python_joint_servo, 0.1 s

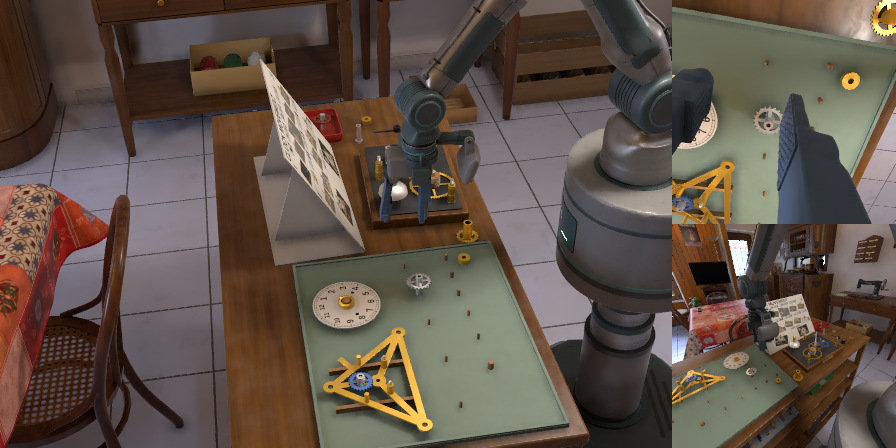R joints -20 26 113 0 41 -71, 491 171 151, 0 0 -100, -100 -4 0, 55. Torso joints 165. Base. Camera 554 1607 1242, 5 -79 -61, -100 -3 -5
arm.servo_j([-0.357, 0.454, 1.973, -0.007, 0.712, -1.244])
arm.gripper.move(0.055)
torso.move(0.165)
base.move(0.000, 0.000, 0.000)

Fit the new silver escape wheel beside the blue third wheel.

arm.servo_j([-0.469, 0.466, 1.967, -0.008, 0.707, -1.210])
